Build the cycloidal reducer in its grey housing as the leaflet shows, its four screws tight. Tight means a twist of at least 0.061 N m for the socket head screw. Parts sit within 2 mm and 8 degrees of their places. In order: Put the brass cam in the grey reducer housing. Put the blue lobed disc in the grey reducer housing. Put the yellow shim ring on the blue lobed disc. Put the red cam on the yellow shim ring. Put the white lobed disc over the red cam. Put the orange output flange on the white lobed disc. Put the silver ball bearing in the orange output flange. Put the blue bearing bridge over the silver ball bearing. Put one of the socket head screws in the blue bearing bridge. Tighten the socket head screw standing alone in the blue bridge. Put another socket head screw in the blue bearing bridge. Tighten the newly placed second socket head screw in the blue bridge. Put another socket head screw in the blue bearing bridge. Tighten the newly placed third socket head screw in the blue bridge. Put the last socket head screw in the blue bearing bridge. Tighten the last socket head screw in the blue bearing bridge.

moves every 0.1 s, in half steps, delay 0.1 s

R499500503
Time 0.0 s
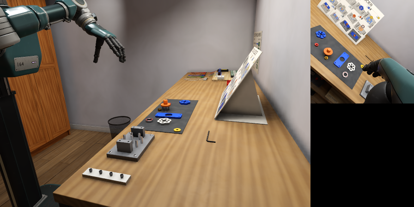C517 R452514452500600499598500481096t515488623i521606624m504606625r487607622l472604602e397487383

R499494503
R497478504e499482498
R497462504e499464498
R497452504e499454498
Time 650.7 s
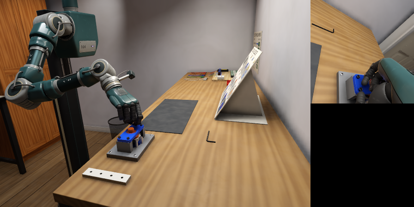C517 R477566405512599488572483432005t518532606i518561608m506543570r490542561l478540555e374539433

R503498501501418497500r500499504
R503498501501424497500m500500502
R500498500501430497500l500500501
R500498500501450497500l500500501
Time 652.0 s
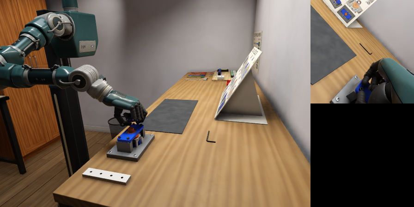C517 R478566406518598500598482500004t517533606i518561608m506543574r490540566l479539560e365515416

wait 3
Rt500504500i500495500
hold
Ri500495500
Rt500500501i500495500
Rt500497500i500495500
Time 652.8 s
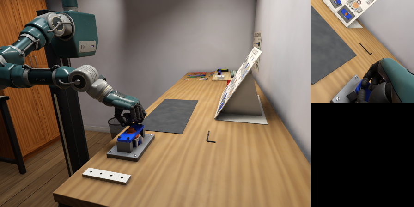C517 R478566406518598500598482499000t517536606i518557608m506543574r490540566l479539560e365515416

Rt500498500i500499499
Rt501502499i501498498m500500499r500501498l500500499
Rt501503499m500500497r500500497l501500497
Rt500503499i500497499
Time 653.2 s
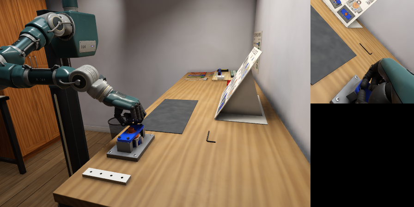C517 R478566406518598500598482500000t518536606i519555607m506543573r490540565l479539559e365515416

Rt500503499m500500497r500500497l501500497
Rt500504499i500496498m500500497r500500497
Ri501495498m500500497r500500497l500500498
Rm500500497r500500497l500500498
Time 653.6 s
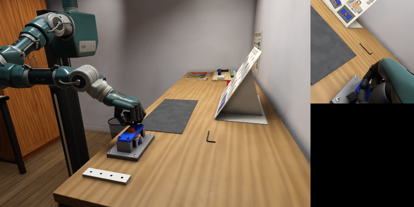C517 R478566406518598500598482499000t518536606i519554608m507544569r491540561l479539556e365515416

Rm500500497l500501498
Rm500500497r499501497l500501498
hold
Rm500501498l500501498
hold
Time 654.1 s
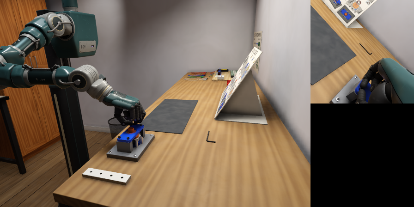C517 R478566406518598500598482499000t518536606i519554608m507544564r490541557l479540552e365515416

Rm500501498r500501499l500501499
hold
hold
Rr500502499
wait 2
Rt500502499i500499499m500500501r500499501l500500501
Rt500498500i500504500m500500502r500498502l500499502
Rt499497500i501505500m500500503r500499503
Rt497498500i504503500l501500502
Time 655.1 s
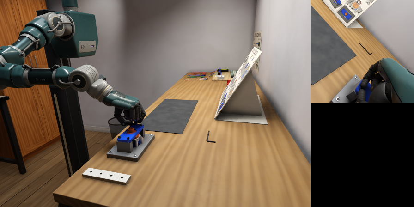C517 R478566406518598500598482499000t518536606i519555608m507545563r490542557l478541552e365515416

Rt493499500i506499500m500500502r500500502l501500502
Rt492500501i507497500m500500502
Rt495502501i504496500r500499502
Rt499504500i500495499m500500502l500500501
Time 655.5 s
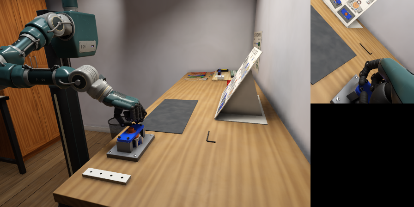C517 R478566406518598500598482500001t511535605i525557608m507545566r490541560l479541555e365515416

Rt503506499i496494498
Rt505507499i495493498
Rt505504499r500500501
Ri497495498
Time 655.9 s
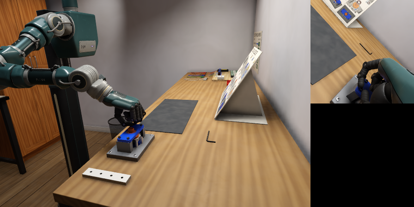C517 R478566406518598500598482499000t511539606i524553608m507545568r490541561l478541555e365515416

Rt506504498i498495497l500500501
hold
Rt506505497i498495496
Rm500500501
